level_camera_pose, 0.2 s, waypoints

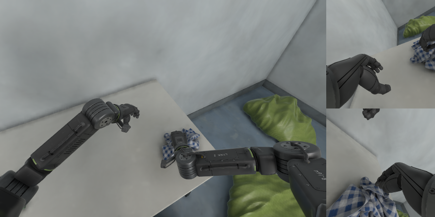R 49 611 338, -5 92 40, -11 -40 91, 0, tips 11 48 98, 18 39 102, 3 42 103, -11 48 102, -23 48 92. L -128 503 369, 4 100 7, -43 9 -90, 44, tips 13 -11 105, 18 -67 105, 3 -68 105, -11 -68 102, -23 -70 92. Base. Head 0 49. Camera 1489, 0 75 66, 100 0 0
R512653335495592540489460591000t500500500i500500500m500500500r500500500l500500500 L468626342504600507457509410044t500500500i500500500m500500500r500500500l500500500 B500500500 E500500

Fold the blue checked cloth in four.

R511652335497592538493462592009t501479505i501512503m500509502r500504500l500505500 L468626342504600507457508410044
